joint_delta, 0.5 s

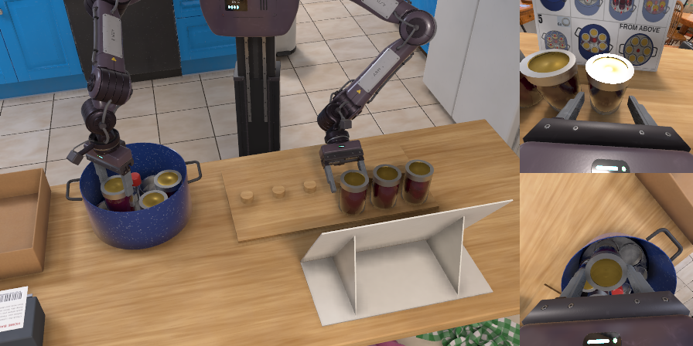R joints 100 22 -129 47 -69 31 -34, 643 -300 178, 0 0 -100, -49 -87 0, 73. L joints 56 57 -123 106 54 -57 -105, 504 288 63, 85 22 -48, 26 -97 1, 80. Torso joints 853. Base. Camera 1666 139 1115, -75 -6 -66, -6 100 -3

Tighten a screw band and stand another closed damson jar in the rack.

R406481531430536467483490 L489472518432464519545500 T502 B500500500
